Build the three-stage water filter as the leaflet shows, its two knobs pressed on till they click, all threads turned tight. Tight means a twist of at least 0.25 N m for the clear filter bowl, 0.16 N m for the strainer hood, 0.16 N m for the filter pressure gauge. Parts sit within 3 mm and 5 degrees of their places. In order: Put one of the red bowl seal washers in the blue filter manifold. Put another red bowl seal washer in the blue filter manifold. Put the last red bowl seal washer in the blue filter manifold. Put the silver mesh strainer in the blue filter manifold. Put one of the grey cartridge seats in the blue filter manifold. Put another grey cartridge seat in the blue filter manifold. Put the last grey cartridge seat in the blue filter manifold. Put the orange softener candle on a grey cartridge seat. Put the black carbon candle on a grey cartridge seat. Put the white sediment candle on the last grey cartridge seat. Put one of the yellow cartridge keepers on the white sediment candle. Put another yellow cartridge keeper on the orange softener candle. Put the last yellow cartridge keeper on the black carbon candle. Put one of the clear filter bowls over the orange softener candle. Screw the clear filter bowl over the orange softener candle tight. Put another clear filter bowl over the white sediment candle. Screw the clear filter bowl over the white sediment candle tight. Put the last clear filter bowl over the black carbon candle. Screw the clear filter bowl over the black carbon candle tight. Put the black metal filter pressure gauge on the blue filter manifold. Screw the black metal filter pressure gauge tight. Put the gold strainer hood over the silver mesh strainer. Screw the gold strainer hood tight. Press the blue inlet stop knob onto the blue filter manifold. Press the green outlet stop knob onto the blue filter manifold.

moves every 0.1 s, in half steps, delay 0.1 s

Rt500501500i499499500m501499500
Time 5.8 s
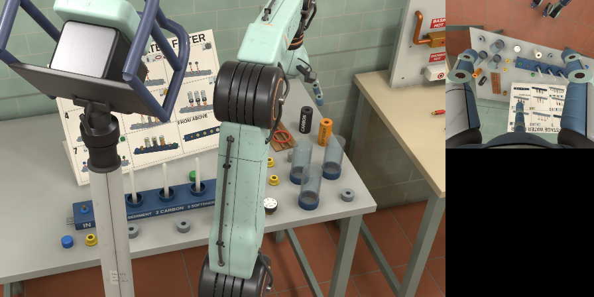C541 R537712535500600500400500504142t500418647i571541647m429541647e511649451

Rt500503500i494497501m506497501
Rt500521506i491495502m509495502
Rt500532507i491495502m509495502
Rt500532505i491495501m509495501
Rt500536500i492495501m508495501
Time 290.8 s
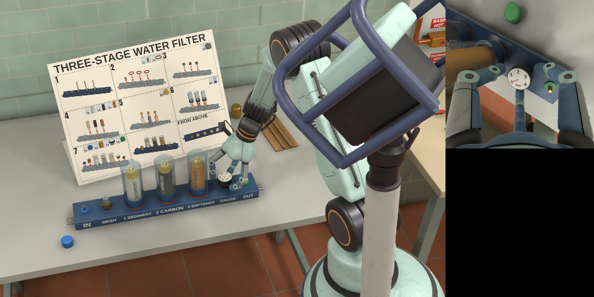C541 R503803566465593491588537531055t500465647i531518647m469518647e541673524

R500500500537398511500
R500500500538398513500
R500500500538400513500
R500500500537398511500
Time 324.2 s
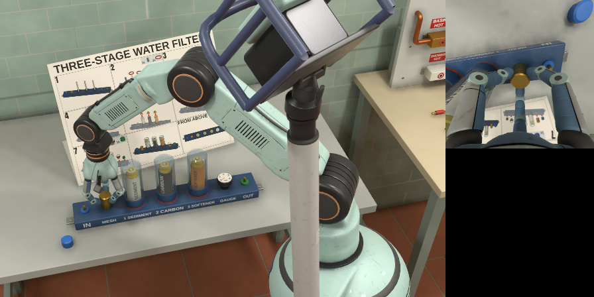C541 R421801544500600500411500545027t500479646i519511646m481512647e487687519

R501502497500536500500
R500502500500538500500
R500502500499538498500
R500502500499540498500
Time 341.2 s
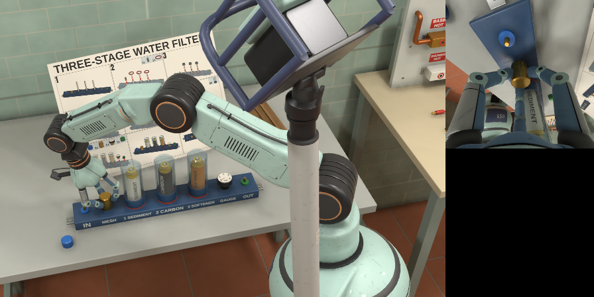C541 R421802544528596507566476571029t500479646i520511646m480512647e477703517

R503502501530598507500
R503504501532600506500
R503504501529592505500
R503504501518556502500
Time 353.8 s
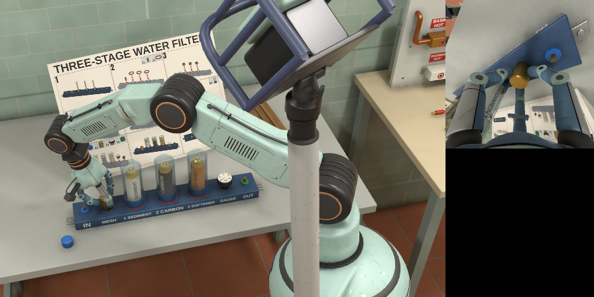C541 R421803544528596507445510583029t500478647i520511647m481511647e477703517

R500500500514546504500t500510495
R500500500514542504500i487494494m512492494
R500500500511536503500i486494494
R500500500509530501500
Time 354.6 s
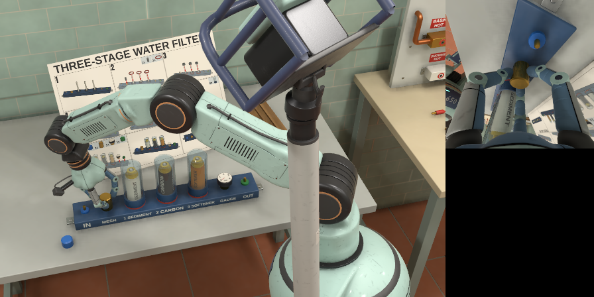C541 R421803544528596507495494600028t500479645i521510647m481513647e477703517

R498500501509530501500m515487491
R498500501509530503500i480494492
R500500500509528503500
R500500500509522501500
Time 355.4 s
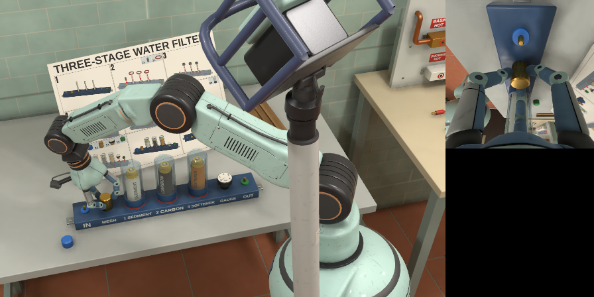C541 R421803544529596507525486596028t500479646i521508647m482513646e477703517

R500500500504512501500m513483490
R500500500504512501500i478499491
R501498502504510501500
R501498502504510501500
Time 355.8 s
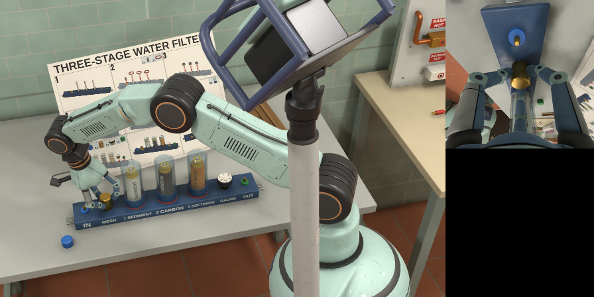C541 R421803544528596507533484593028t500479646i521508647m482512646e477703517

R501500502504512501500i478500491
R500500500500496500500
R500500500497492499500i477501491m513482490
hold
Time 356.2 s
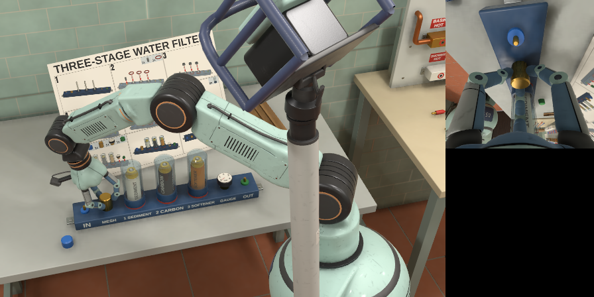C541 R421803544528596507532484593028t500479646i520509647m481512646e477703517

hold
hold
Rt500506498i490496496m508492496
R500500500502502499500t500501500i501497500m501500500
Rt500498500i504498500m498502500
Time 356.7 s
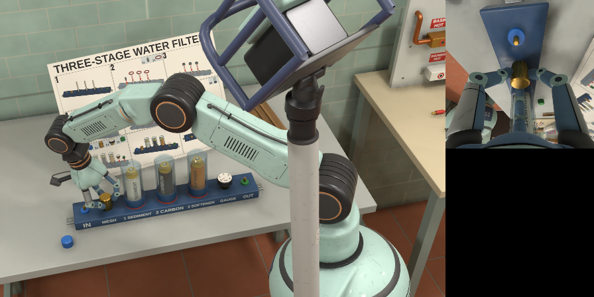C541 R421803544528596507533484593029t500478646i518514647m480512647e477703517

Rt500496500i506499500m497502500
Rt500493500i508501500m494503500
Rt500492500i508502500
Rt500496500i504502500m496502500
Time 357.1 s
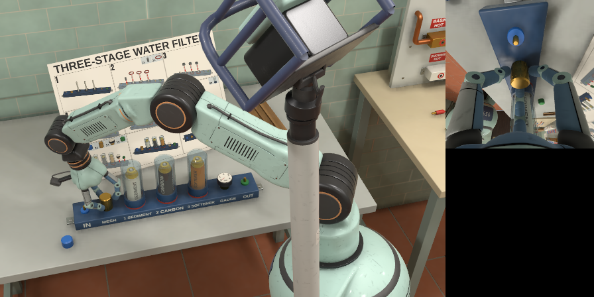C541 R421803544528596507533484593041t500471646i525514647m476515647e477703517

R500498500
R499486498499498503500
R496472493497496505500i499500500
R488466483497494509500
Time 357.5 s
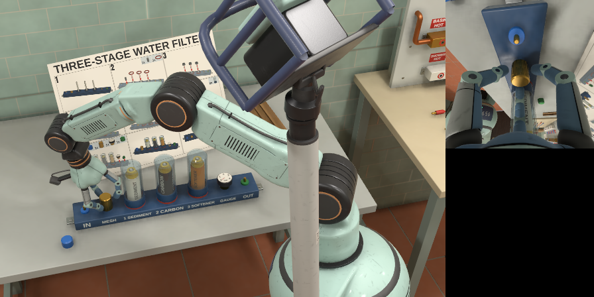C541 R420800543526596507532485594045t500470646i527515647m474515647e478700516

R477470470494490513500
R461482454492488513500
R450498439492486515500
R443516431494486515500
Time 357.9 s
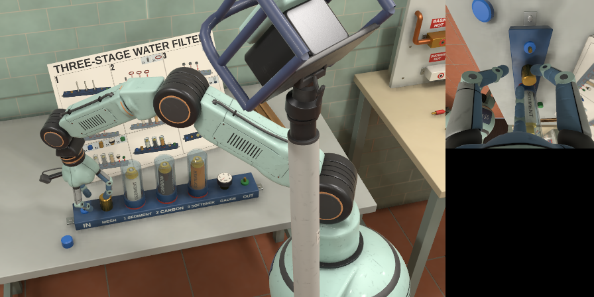C541 R412797534516599504525492597044t500470646i526515647m474516647e479697512

R443528431494486515500
R451532441495488516500
R460532450495488516500
R473528465496490512500
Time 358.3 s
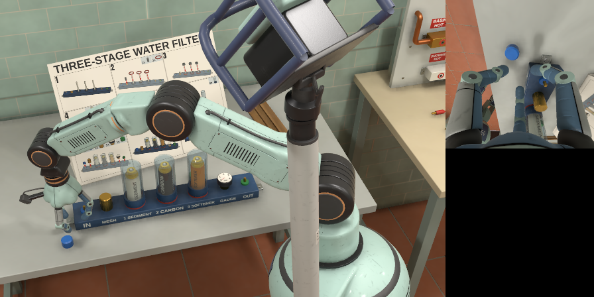C541 R400803520504600502516498599044t500470646i526515647m474515647e475702507

R485522480499494509500
R493510492499496504500
R497502497
hold
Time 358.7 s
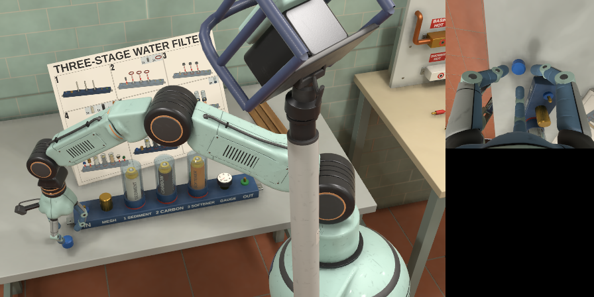C541 R398806517501600501512499599044t500470646i526515647m474515647e474703506

hold
R502512499
R502524499
R499530498498500501500
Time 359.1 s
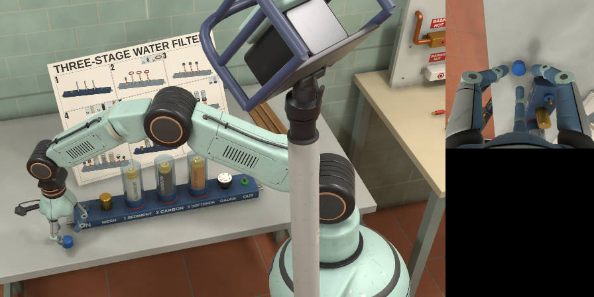C541 R398808517501600501512499599044t500470646i526515647m474515647e474704506

R499532498
R500526500
R500518500
R500508500
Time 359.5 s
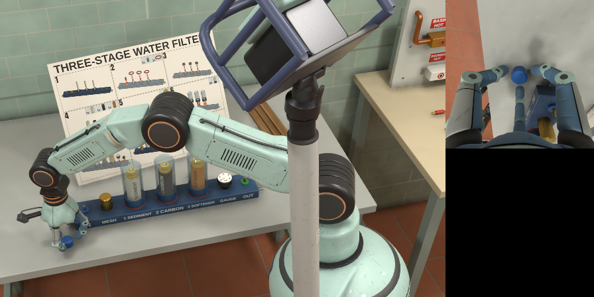C541 R398814517500600500512500599044t500470646i526515647m474515647e472708506

hold
hold
R500500500t500504501i495497500m505497500
R500500500500502500500
Rt500505500i495497500m505497500
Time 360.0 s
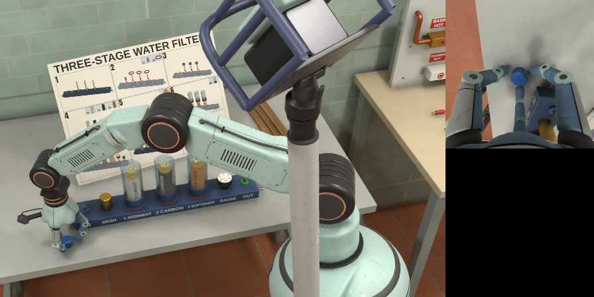C541 R398814517500600500513500599038t500473647i523513647m477514647e472708506

Rt500506500i495497500m505497500
Rt500506500i495497500m505497500
Rt500506500i495497500m505497500
Rt500506500i495497500m505497500
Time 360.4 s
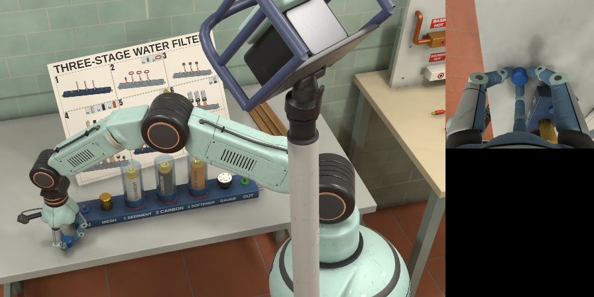C541 R398814517500600500513500599027t500479647i518511648m481511648e472708506

Rt500504498i495497497m505497497
R500502500500498500500t500508496i489494494m511493494
Rt500513493i483490490m517490490
Rm517490491
Rt500513494
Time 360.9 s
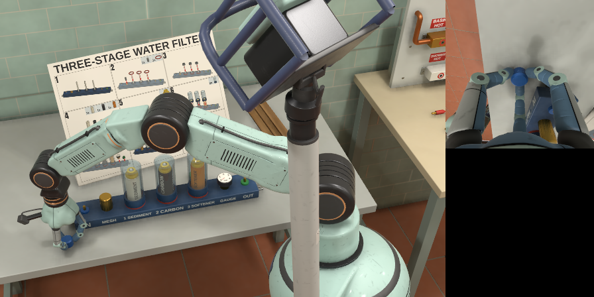C541 R398814517500600500512500599023t500480646i517510646m483511646e472708506

R500496500
R501482502500494500500
R501466502500486500500
R503448508500476500500
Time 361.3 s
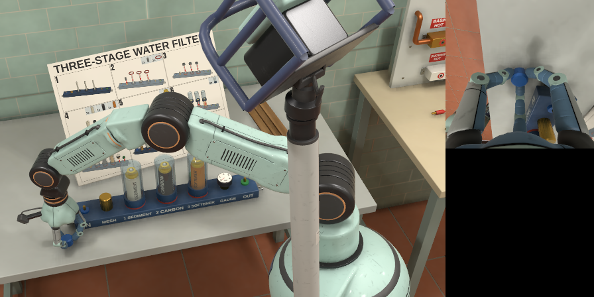C541 R398812517500600500509500600023t500481646i517510646m483511646e473705506

R505436515500468500500
R510438528500462500500
R513452540500460500500
R520474554500462500500
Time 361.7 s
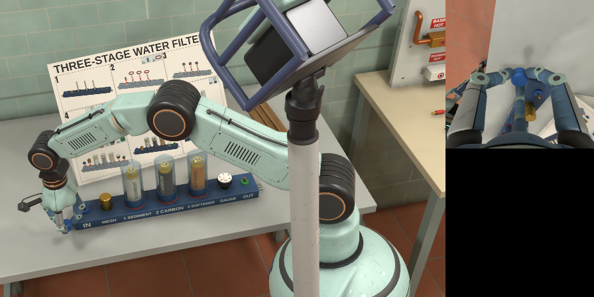C541 R399799522500600500484500599023t500481646i517510646m483511646e478697508

R524490566500462500500
R523498568499462498500
R521504563499464498500
R515510545500472500500
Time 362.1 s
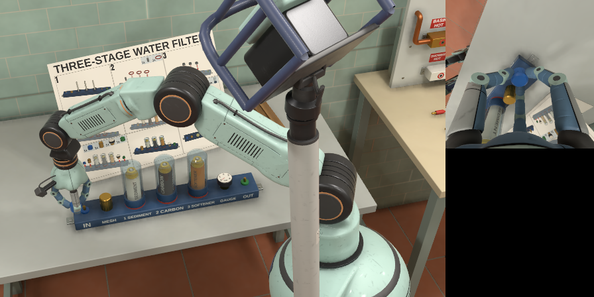C541 R405797536500600500456500590023t500481646i517510646m483511646e480696515

R511514526502482499500
R503510509502492499500
R501504502
Ri483491491m515489491
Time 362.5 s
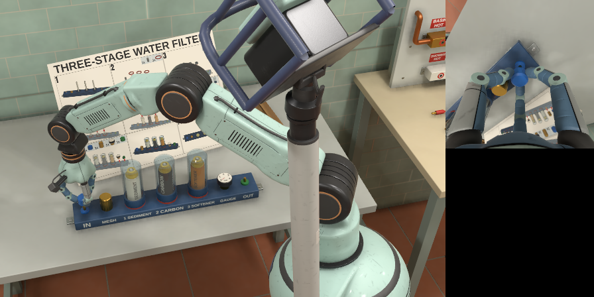C541 R407799541500600500446500584023t500481646i517510646m483511646e481696517

hold
Rt500515492i480489488m519487488
R497504499t500524487i470483479m529482479
R497508497t500528484i467481474m533480474
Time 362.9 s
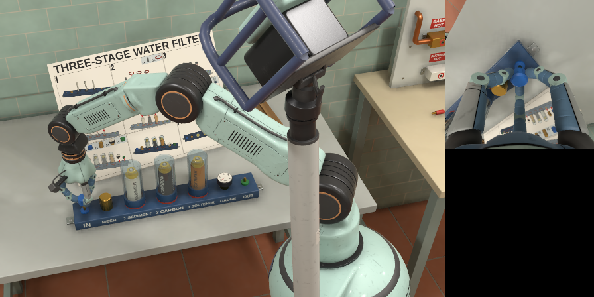C541 R407799541500600501446500584023t500481646i516510646m483510646e480696517

R499510496t500528484m533480474
R499510498
R500510500
R500510500
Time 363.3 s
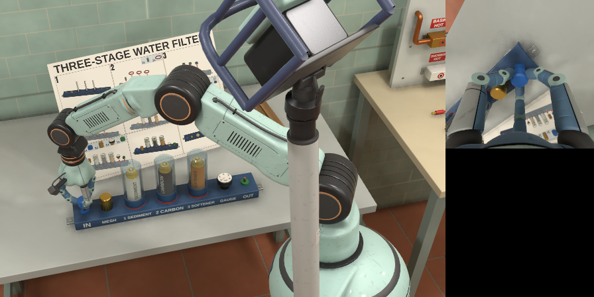C541 R406801540500600501446500584022t500481646i515510646m483510646e480698517

R500510500
R500510500
R500510500
R500510500500498500500
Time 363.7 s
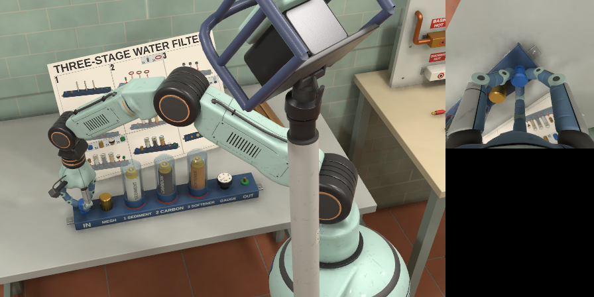C541 R406804540500600501446500584022t500481646i515510646m483510646e479699517

R500510500
R500510500i469479475m534480474
R500510500
R500510500
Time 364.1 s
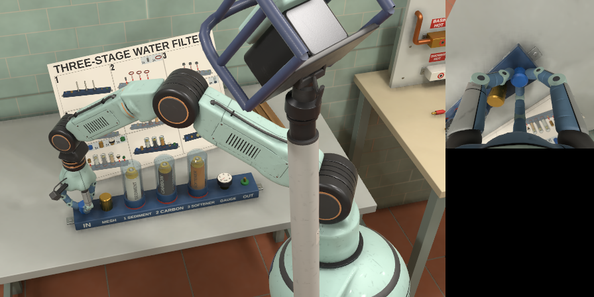C541 R406806540500600501445500584021t500481646i515510646m484510646e479700517

R500514500
R500518500
R500522500
R500526500t500527483i467481474
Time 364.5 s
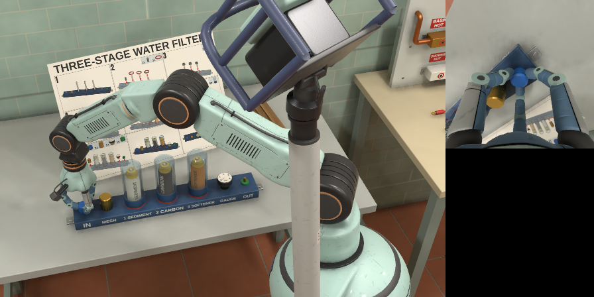C541 R406806540500600501445499584021t500481646i516509645m484510645e478700517

R502528499
R502530499
R496502501500500500500
R498502501
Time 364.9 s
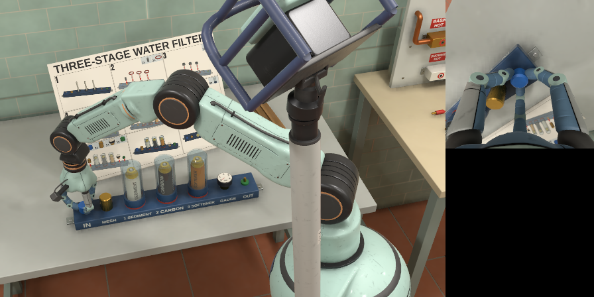C541 R406806540499600501445499584021t500481645i515509645m484510645e479700517

hold
hold
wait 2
R501502497497500499500
R501498497
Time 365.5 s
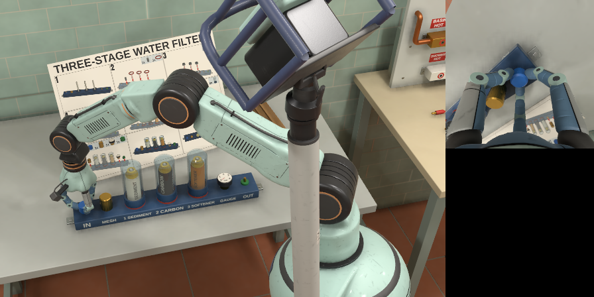C541 R406806540499600501445499584021t500481645i515509645m484510645e479700517

hold
hold
Rt500515494i482489490m518489490
R502498499500502500500t500499500i499500500m501500500
Rt500498500i502501500m499501500
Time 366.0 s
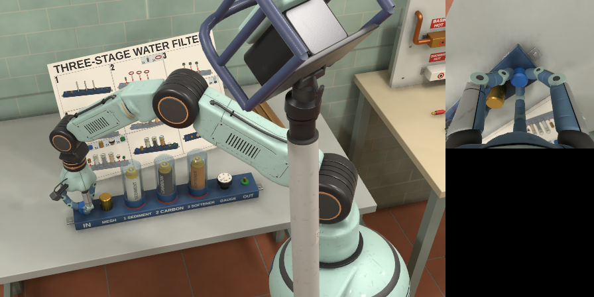C541 R406806540500600500446500584023t500480646i516510646m483511646e479700517

Rt500496500i503502500m497502500
Rt500494500i506503500m494503500
Rt500493500i507504500m493503500
Rt500496500m494502500
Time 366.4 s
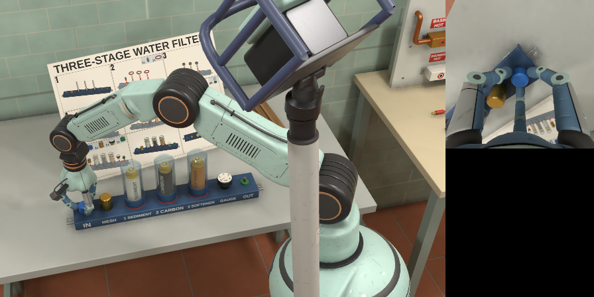C541 R407806540500600500446500584036t500474646i522513646m478514646e479700517

R500498500t500497500i504502500m496501500
R499482504500504500500t500498501
R502462512500510500500
R511446534500520500500
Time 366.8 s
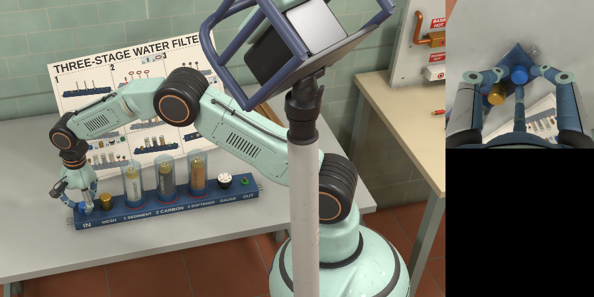C541 R407802541500600500449500586043t500470647i526515646m475515646e480698518

R520436561500528500500
R531444580500538500500
R541454590499544498500
R553474588499548498500
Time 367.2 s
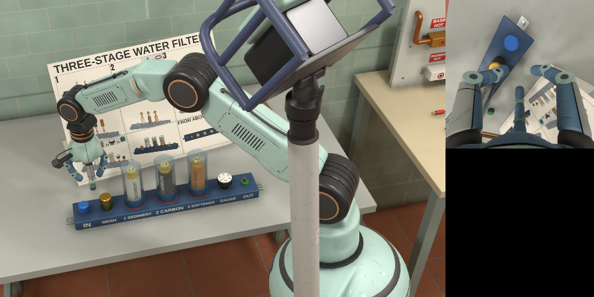C541 R414789557500600500474500597043t500470647i526515646m474515646e486691524

R563494582500548500500
R575514574502548499500
R584530562502546499500
R591540550499548498500
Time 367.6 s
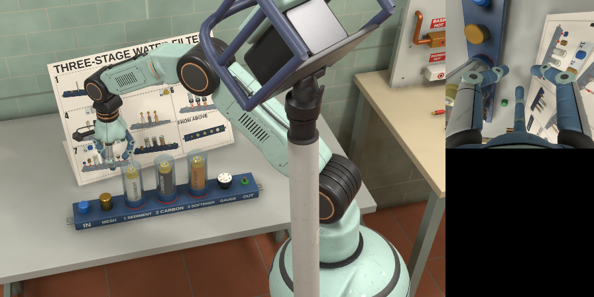C541 R430792573500600500510500599043t500470647i526515646m474515646e494687531

R596542541499548498500
R599536532502546499500
R605530524502546499500
R606526515499546498500
